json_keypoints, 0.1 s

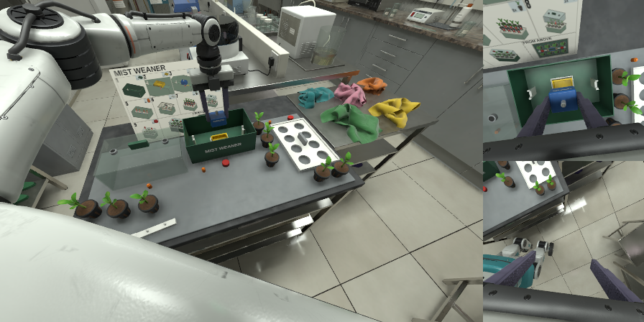R 273 -346 434, 0 0 -100, 0 -100 0, 128. L 614 252 156, 1 0 -100, 55 -84 0, 60. Base. Head 16 52. Camera 143 21 529, 60 17 -78, 28 -96 0
{"right": {"points": [272.6, -345.7, 553.9, 272.7, -271.8, 433.9, 272.6, -419.8, 434.0]}, "left": {"points": [612.9, 252.0, 276.5, 635.6, 218.8, 156.6, 592.0, 285.3, 156.3]}, "base": [0.0, 0.0, 0.000], "head": [0.280, 0.899]}

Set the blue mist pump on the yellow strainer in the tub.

{"right": {"points": [272.4, -346.2, 554.1, 272.5, -272.2, 434.1, 272.3, -420.2, 434.1]}, "left": {"points": [611.3, 253.6, 267.5, 632.6, 222.4, 147.6, 591.9, 284.9, 147.3]}, "base": [0.0, -0.1, 0.000], "head": [0.277, 0.898]}
